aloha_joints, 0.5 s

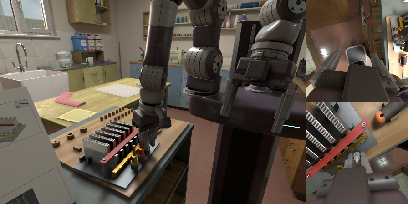R joints 22 1 48 120 -37 14 131, 261 -304 58, -6 -13 -99, -90 44 0, 24. L joints -50 -8 24 122 -17 28 41, 288 -39 214, 27 -11 -96, -40 -92 0, 94. Torso joints 740. Base. Camera 678 -71 365, -84 -43 -33, -46 89 1
[-0.879, -0.146, 0.417, 2.126, -0.293, 0.495, 0.711, 1.00, 0.380, 0.016, 0.846, 2.092, -0.646, 0.240, 2.280, 0.26, 0.740, 0.000, 0.000, 0.000]

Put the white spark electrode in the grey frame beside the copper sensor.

[-0.879, -0.147, 0.417, 2.127, -0.293, 0.495, 0.711, 1.00, 0.382, -0.009, 0.602, 2.248, -0.451, 0.334, 2.057, 0.26, 0.740, 0.000, 0.000, 0.000]
